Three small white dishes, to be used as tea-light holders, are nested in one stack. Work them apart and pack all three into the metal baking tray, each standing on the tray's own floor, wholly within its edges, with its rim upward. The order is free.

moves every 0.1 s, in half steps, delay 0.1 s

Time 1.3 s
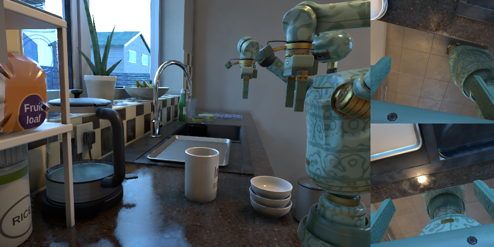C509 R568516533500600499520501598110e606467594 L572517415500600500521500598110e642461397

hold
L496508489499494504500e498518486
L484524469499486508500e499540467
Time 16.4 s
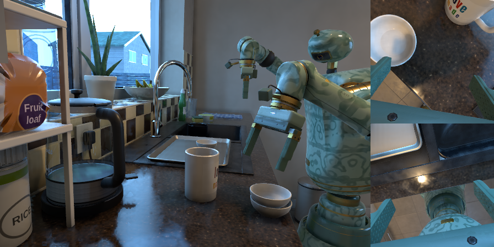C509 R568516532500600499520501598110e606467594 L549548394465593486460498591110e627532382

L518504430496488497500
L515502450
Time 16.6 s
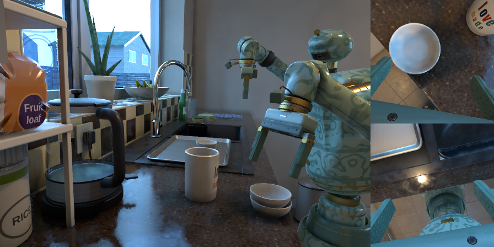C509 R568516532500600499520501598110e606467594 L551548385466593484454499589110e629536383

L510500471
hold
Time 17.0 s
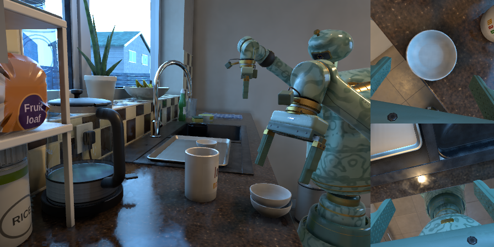C509 R568516532500600499520501598110e606467594 L553548380467593483453500588110e631538383

L498502500
L491516495
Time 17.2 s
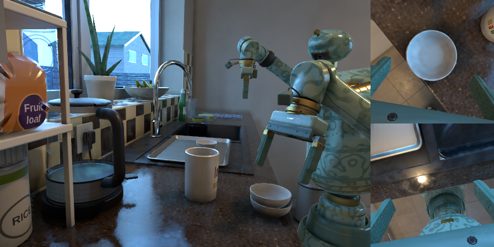C509 R568516533500600499520501598110e606467594 L552548380467593482453500588110e630538383

L483530489
L479536489
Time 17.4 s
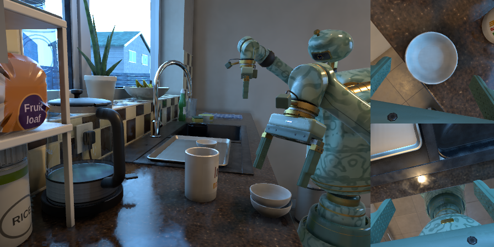C509 R568516533500600499520501598110e606467594 L551551379467593482453500588110e630538383

L481536489
L485528490
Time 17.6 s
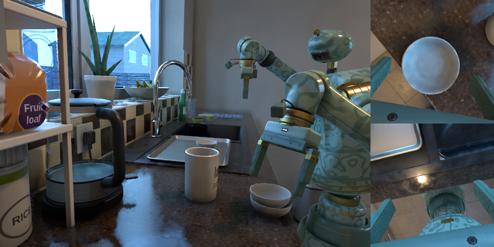C509 R568516532500600499520501598110e606467594 L549555378467593482453500588110e629540384

L489520492
L494510497
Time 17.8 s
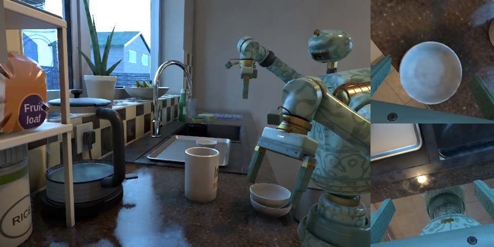C509 R568516532500600499520501598110e606467594 L547558377467593482453500588110e628542385

hold
hold
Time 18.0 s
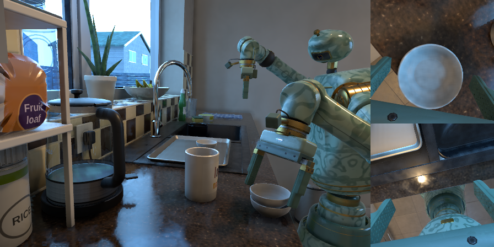C509 R568516532500600499520501598110e606467594 L546559376467593482453500588110e628543385

L502498500500500500460
L502500500500500500460
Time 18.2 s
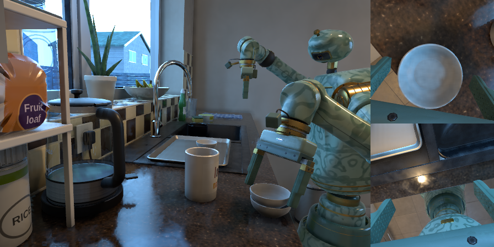C509 R568516533500600499520501598110e606467594 L547559376467593482453500588109e628543385

L500500500500500500460
L500498500500500500490
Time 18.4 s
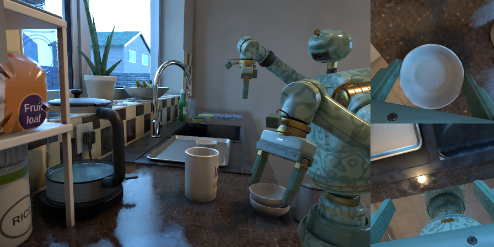C509 R568516532500600499520501598110e606467594 L547559376467593482453500588083e628543386

L500496500500500500490
L502488500500500502490
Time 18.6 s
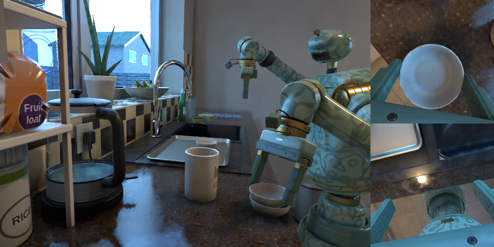C509 R568516532500600499520501598110e606467594 L546559376467593482453500588083e628542385

L502474500
L502460500500500500500
